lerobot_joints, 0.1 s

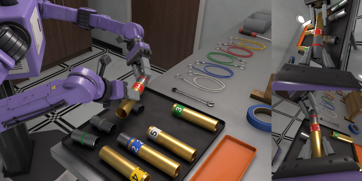R joints 125 121 67 120 89 70 -90, 439 -436 89, 67 45 -59, 74 -50 46, 38. L joints 79 -13 102 54 98 46 -112, 510 -324 91, 0 -90 -44, -52 38 -77, 35. Torso joints 595. Camera 322 -1074 553, 17 81 -56, 98 -21 0
{"right_j1.pos": 125.4, "right_j2.pos": 121.0, "right_j3.pos": 66.9, "right_j4.pos": 120.4, "right_j5.pos": 89.2, "right_j6.pos": 70.5, "right_j7.pos": -90.3, "right_grip.pos": 40, "left_j1.pos": 79.0, "left_j2.pos": -12.9, "left_j3.pos": 101.7, "left_j4.pos": 53.9, "left_j5.pos": 97.5, "left_j6.pos": 45.8, "left_j7.pos": -112.0, "left_grip.pos": 37, "t1.pos": 595.1}

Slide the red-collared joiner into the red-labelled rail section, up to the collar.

{"right_j1.pos": 125.4, "right_j2.pos": 121.1, "right_j3.pos": 66.9, "right_j4.pos": 120.5, "right_j5.pos": 89.2, "right_j6.pos": 70.5, "right_j7.pos": -90.2, "right_grip.pos": 0, "left_j1.pos": 79.1, "left_j2.pos": -13.6, "left_j3.pos": 101.6, "left_j4.pos": 53.7, "left_j5.pos": 97.3, "left_j6.pos": 45.2, "left_j7.pos": -111.2, "left_grip.pos": 26, "t1.pos": 595.2}
